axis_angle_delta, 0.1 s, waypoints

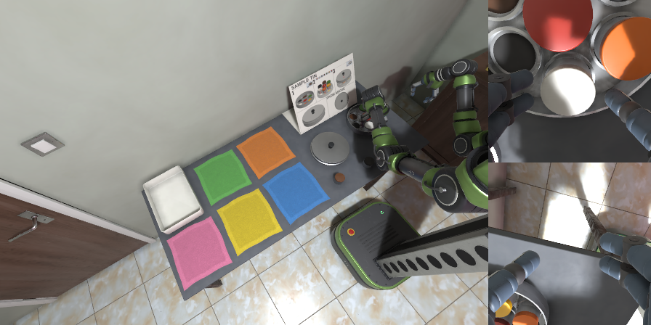R 526 -401 912, 0 0 -100, -93 -37 0, 53, tips 0 -36 145, 12 35 147, -12 34 147. L 552 -125 837, 0 0 -100, -63 -78 0, 63, tips 0 41 145, 12 -40 147, -12 -40 147. Base. Camera 144 772 1980, 44 -14 -89, -48 -87 -10

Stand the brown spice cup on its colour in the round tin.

right position: 0.0 0.0 0.0; gripper: 5.3; thumb: 0.0 0.0 0.0; index: 0.0 -0.1 0.0; middle: 0.0 0.0 0.0
left position: -0.6 1.0 3.1; rotation: 0.54 0.83 0.14 0.1; gripper: 6.7; thumb: 0.0 0.2 0.0; index: 0.0 -0.2 0.0; middle: 0.0 -0.2 0.0
base: 0.0 0.0 0.0
